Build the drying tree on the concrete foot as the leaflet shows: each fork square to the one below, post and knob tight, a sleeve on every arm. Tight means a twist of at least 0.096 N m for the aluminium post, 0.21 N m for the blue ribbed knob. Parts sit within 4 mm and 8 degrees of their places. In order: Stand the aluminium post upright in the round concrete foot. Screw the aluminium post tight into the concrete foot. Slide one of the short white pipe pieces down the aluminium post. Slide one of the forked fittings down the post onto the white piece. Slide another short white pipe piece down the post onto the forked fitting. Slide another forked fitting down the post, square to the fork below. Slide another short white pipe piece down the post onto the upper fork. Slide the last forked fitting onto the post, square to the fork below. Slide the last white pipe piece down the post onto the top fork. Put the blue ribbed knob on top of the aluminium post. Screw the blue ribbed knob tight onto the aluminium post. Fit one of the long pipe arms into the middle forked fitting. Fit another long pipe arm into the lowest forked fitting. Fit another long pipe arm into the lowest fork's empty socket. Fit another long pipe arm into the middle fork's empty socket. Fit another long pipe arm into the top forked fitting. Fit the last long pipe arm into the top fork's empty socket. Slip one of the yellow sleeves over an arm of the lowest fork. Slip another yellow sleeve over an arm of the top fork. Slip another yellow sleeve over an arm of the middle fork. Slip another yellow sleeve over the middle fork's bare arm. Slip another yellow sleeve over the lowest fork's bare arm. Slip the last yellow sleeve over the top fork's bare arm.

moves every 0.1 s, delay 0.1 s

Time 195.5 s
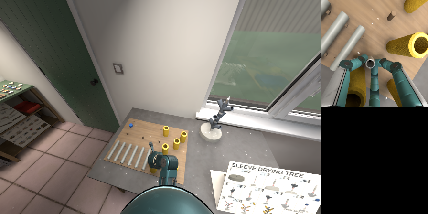C543 R496685318506593537599500485012t500472657i506503651m493504652e501653233 E508543

R500482507500501502500
R499473513500502504500
R500464525499505507500
R502458535498507510500
R509455540496510511500
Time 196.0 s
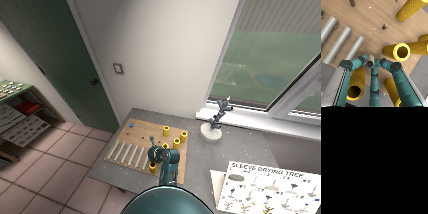C543 R496671326500593536597508479012t500472658i506503651m493504651e504653250 E508543

R517455542494514511500
R528459541492518510500
R538463538490522508500
R546466535489526507500
R550469532489527505500
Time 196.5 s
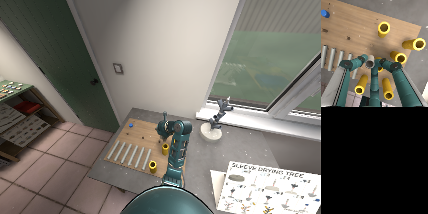C543 R510648348492597523582519446012t500472658i506503651m493504651e517641283 E508543

R552468529491526503500
R551465527493524502500
R550462525495523501500
R549460524496523500500
R549460522496523500500
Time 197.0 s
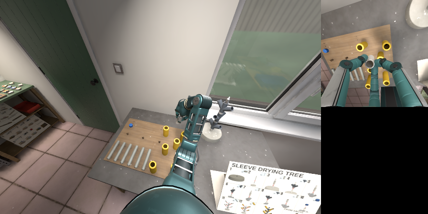C543 R538629363494599511547513413012t500472658i506503651m493504651e532619301 E508543

R550460521495524500500
R551460519495525499500
R551459516496525499500
R549457513498523497500
R547455511500521495500
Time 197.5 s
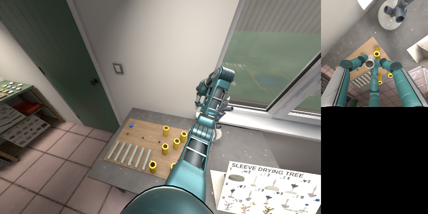C543 R566606372496600504503504400012t500472658i506503651m493504651e545590311 E508543

R548455509501517493500
R549458507502513490500
R551468504501510488500
R551480500499507486500
R541494497498504487500
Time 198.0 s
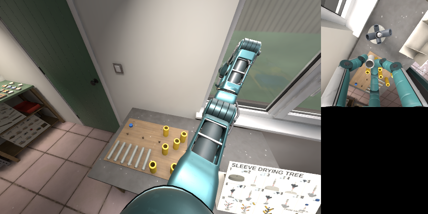C543 R594585376512599503476506403012t500472658i505503651m493504651e551561310 E508543

R530506497497501490500
R516510499498500494500
R506509501
R501506501
R500502500500500499500
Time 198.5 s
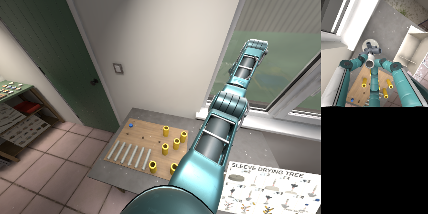C543 R605587374523597499474506403012t500472658i505503651m493504651e552560309 E508543

hold
hold
hold
R500504500504498500500
R499507499507497500500
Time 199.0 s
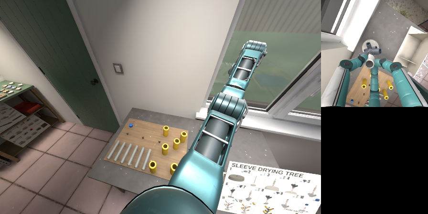C543 R605588374524597502476508403012t500472658i505503651m493504651e553564309 E508543

R500508498505498500500
R500507499
R500509500
R499513500
R499518500
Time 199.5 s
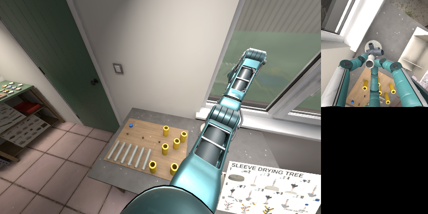C543 R605593374524597507477513403012t500472658i505503651m493504651e553574308 E508543

R500522500
R500525500
R500525500
R500519500
R500512500
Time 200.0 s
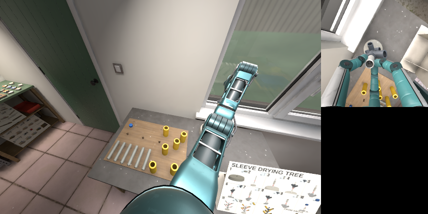C543 R605605374524597507477512403012t500472658i505503651m493504651e552584307 E508543

R500505500
hold
hold
Rt500494499i504503500m496503500
Rt500495498
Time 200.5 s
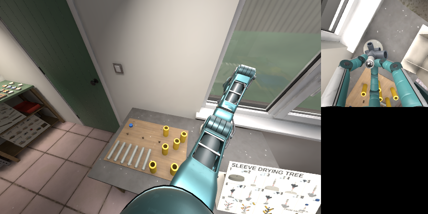C543 R605607374524597507477513403013t500471657i506503651m493504651e552585307 E508543

Rt500495498i504503500
Rt500495498i504503500m496503500
Rt500494498i504503499m496503499
Rt500493498i504503499m496503499
Rt500492498i505503500m495503500
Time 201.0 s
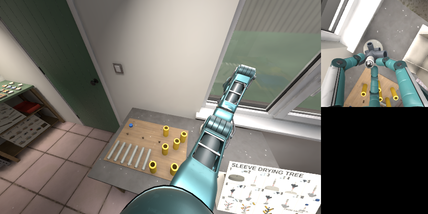C543 R605607374524597507477513403030t500461654i512507650m486508650e552585307 E508543

Rt500492499i507504502m493504502
Ri507504502m493504502
Ri507504502m493504502
Ri507504501m493504501
Ri507504501m493504501
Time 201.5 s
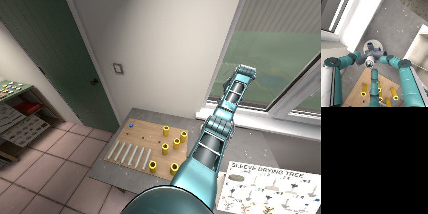C543 R605607374524597507477513403050t500454653i522513652m476514652e552585307 E508543

R500499500i506504501m495503500
R498495500
R497489499
R495480499
R494474498
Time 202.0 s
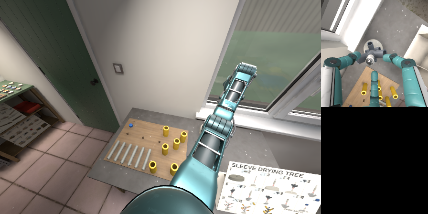C543 R604602374524597507477513403058t500453653i528516653m472516652e552583308 E508543

R494477498
R496484498
R498493499
hold
hold
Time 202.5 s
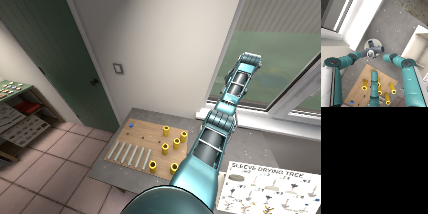C543 R602595373524597507477512403058t500453653i528516653m471516652e552579309 E508543

Rt500505500i508505500m492505500
Rt500499500i513508500m487507500
Rt500492500i516509500m484509500
Rt500486500i516509500m484509500
Rt500484500i516509500m484509500
Rt500483500i516509500m484509500
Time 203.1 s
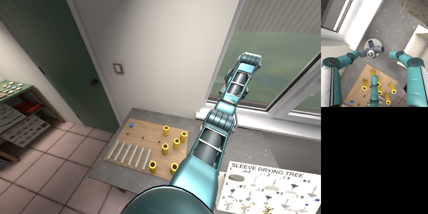C543 R602595373524597507477513403093t500444653i547527653m453527653e552579309 E508543

Rt500482499i516509499m484509499
Rt500483499i513508499m488507500
Rt500485499i515509498m488507499
Rt500485496i516509495m484509495
Rt500485492i516509491m483510491
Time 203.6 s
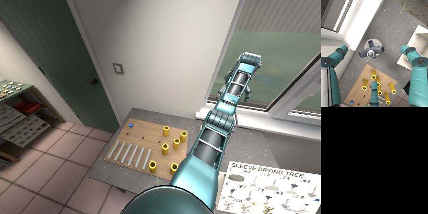C543 R602595373524597507477513403148t500417652i571541652m430540652e552579309 E508543

Rt500483489i516509489m482510489
Rt500483488i516509489m483510489
R496501501t500511505i494497505m506496505
R489502504499498501500t500531512i490494508m509495507
R477504508497496503500t500515511i493496505m506496504
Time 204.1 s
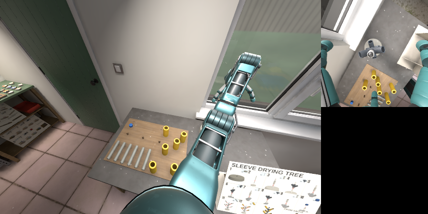C543 R601595374524597507477512403148t500406645i586549644m414550645e551579309 E508543

R463507512495493504500t500502504i495497503m504498502
R451510515494491504500t500497500i492495504m507496504
R444511517493490505500t500504500i488493505m512493506
R441512517493489505500t500506500i490494503m511494504
R440513516494489505500t500505500i492495501m509495502
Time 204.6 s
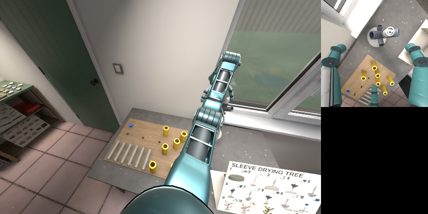C543 R577600381516599500492501400148t500419653i571541652m427542652e539580316 E508543

R440514515495489505500i491495500m509495500
R440514514495489505500t500503500i489494500m510494500
R440513514496489504500t500508500i490494500m510494500
R440513513497489504500t500509500i489494500m510494500
R439513511497489504500t500508500i489494500m510494500
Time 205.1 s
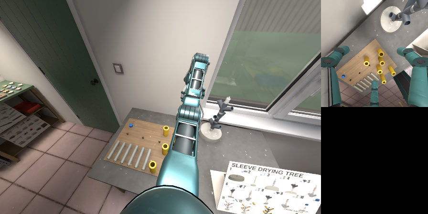C543 R543607389509599493514492401119t500429653i556532652m442533653e523583322 E508543

R438513509498488503500t500507500i489494500m510494500
R439513508499488503500t500507500i489494500m510494500
R439514507499489503500t500508500i489494500m510494500
R439514507500489503500t500509500i491495500m510494500
R439514506501489503500t500510500i496498500m504498500
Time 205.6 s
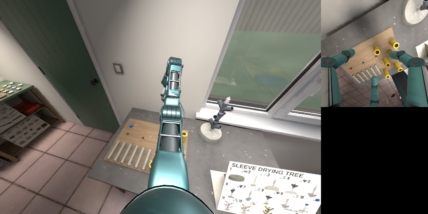C543 R509615394505599491536490407086t500441653i540523652m458524653e506586324 E508543

R439514504502490503500t500510500i497498500m504497500
R439514502502490503500t500510500m504498500
R438514501503490503500t500501500i498499500m503498500
R439514500503490503500t500506499i491495498m510494498
R438514499504490504500t500505500i499500500m501500500
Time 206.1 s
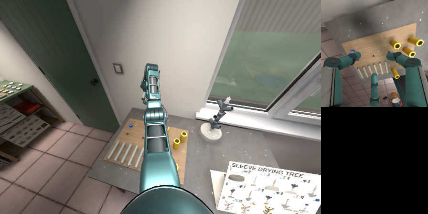C543 R474623396502600495554495416070t500453653i535520652m464521653e489588322 E508543

R439513498505490504500t500506499i495497499m505497499
R441513496505490504500t500502500i504502501m496502501
R445511495505491503500
R455509495505493503500
R469506496504496503500
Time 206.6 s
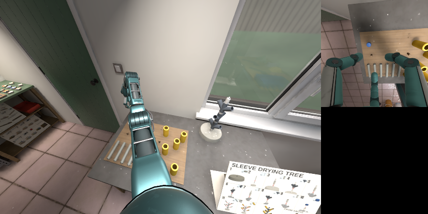C543 R442630394496600503568505427064t500459652i534520652m465520653e476591318 E508543

R483503498502498502500
R494501500
R499500500
hold
hold
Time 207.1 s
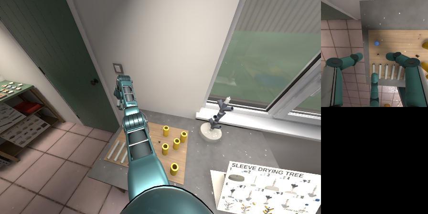C543 R435631393494600506570509429065t500459652i535520653m465520653e473591317 E508543

R500501500
R500504500e500505500
R501510500e500511500
R501515500e500516500
R500519500e500519500
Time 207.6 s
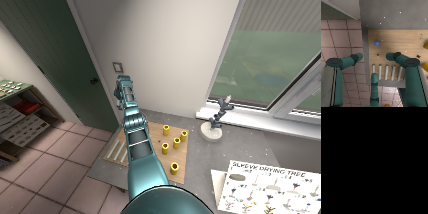C543 R436631393494600506570509429065t500459652i535520653m465520653e474592317 E508543

R500524500e500522499
R500526500e500523499
R500523500e500522499
R500520500e500521500
R500520500e500521500
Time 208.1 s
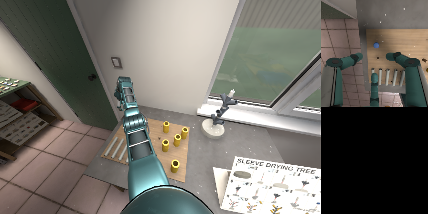C543 R435633393494600506570509429065t500459652i535520653m465520653e474592317 E508543

R500521500e500521500
R500522500e500522500
R500521500e500522500
R500521500e500522500
R500522500e500522500
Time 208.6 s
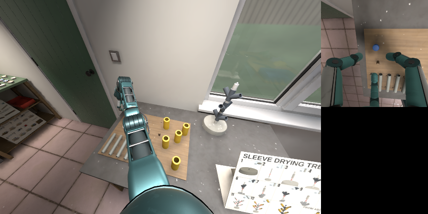C543 R435633393494600506570509429065t500459652i535520653m465520653e474592317 E508543

R500522500e500522500
R500522500e500522500
R500521500e500522500
R500521500e500522500
R500522500e500523500
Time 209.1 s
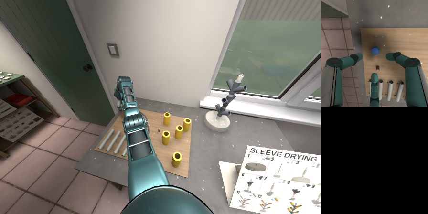C543 R435632393494600506570509429065t500459652i535520653m465520653e474592317 E508543

R500522500e500523500
R500519500e500521500
R500514500e500518501
R500509500
hold
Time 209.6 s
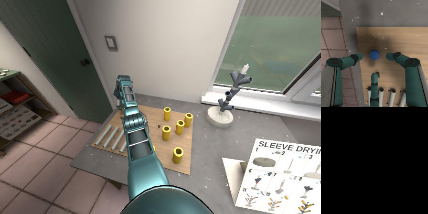C543 R435631393494600506570509429065t500459652i535520653m465520653e474591317 E508543

hold
hold
hold
hold
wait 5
R500505501
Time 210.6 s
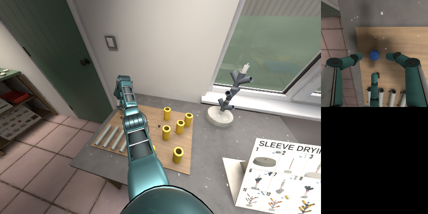C543 R435631393494600506570509429065t500459652i535520653m465520653e474591317 E508543

R500511502
R500517502
R499521503
R499519502
R499513501
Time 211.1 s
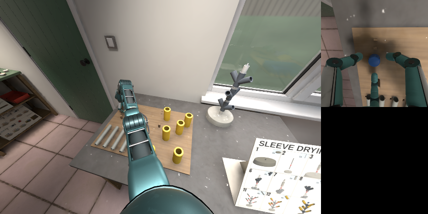C543 R435640394494600506570509429065t500459652i535520653m465520653e474592317 E508543

R500507500
R500502500
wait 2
Rt500505500i496497500m505497500
hold
Rt500505500i496497500m505497500
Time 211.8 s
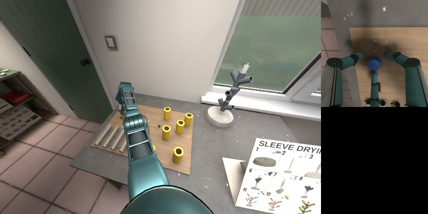C543 R435642395494600506570509429060t500462652i533519653m467519653e474593317 E508543

Rt500505500i496497500m505497500
Rt500505500i496497500m505497500
Rt500505500i496497500m505497500
Rt500505500i496497500m505497500
Rt500505500i496498500m505497500
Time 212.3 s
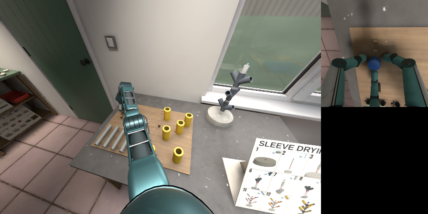C543 R435642395494600506570509429044t500469652i527515652m474515653e474593317 E508543

Rt500505500i496497500m505497500
Rt500505500i496497500m505497500
Rt500505500i496497500m505497500
Rt500505500i496497500m505497500
Rt500502500i496497500m503498500
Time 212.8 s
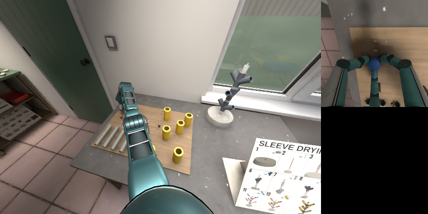C543 R435642395494600506570509429029t500477652i521512653m481511653e474593317 E508543

Rt500503499i495497498m506497497
Rt500509496i488493494m513492493
Rt500515493i481489489m520488488
Rt500516492i480489488m521488487
R500500500i481489489m520488488
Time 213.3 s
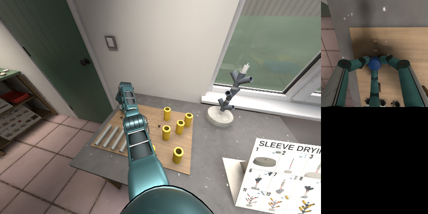C543 R435642395494600506570509429025t500479652i519511652m483510652e474593317 E508543

hold
hold
hold
R500498500
R500494500e499495500
R500489500e499490500
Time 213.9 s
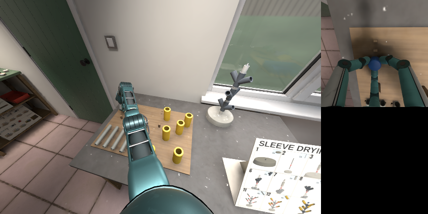C543 R435642395494600506570509429025t500479652i519511652m483510652e474592317 E508543

R500485500e499485499
R500482500e500482499
R500479500e500481500
R500477500e499481500
R500478500e499482500
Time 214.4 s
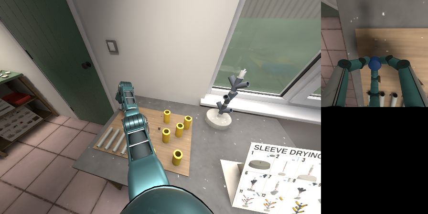C543 R435640395494600506570509429025t500479652i519511652m483510652e474591317 E508543

R500483500e500483499
R500483500e500483499
R500485500e500484499
R500484500e500484499
R500484499e500484499
